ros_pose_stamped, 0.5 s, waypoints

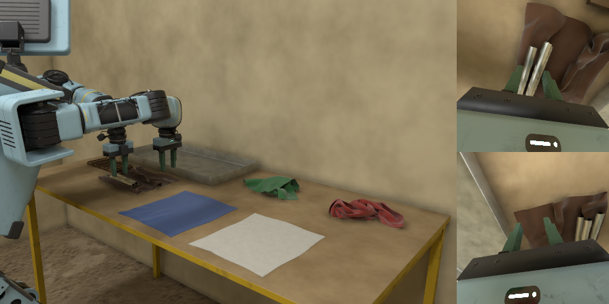R 619 -109 870, 0 0 -100, -100 0 0, 43. L 483 25 849, 0 -1 -100, 100 1 0, 40. Base. Camera -471 -1357 1366, 73 63 -26, 65 -76 1
right_pose: {position: {x: 0.6191, y: -0.1086, z: 0.8703}, orientation: {x: 0.708, y: -0.707, z: 0.001, w: 0.000}}
right_gripper: {position: 0.0435}
left_pose: {position: {x: 0.4835, y: 0.0250, z: 0.8486}, orientation: {x: 0.705, y: 0.709, z: -0.002, w: 0.002}}
left_gripper: {position: 0.0405}
base: {forward: 0.0000, left: 0.0000, turn_left: 0.000}

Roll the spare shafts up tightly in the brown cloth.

right_pose: {position: {x: 0.6189, y: -0.1085, z: 0.8705}, orientation: {x: 0.708, y: -0.707, z: 0.001, w: 0.000}}
left_pose: {position: {x: 0.5028, y: 0.0331, z: 0.8709}, orientation: {x: 0.705, y: 0.709, z: -0.003, w: 0.002}}
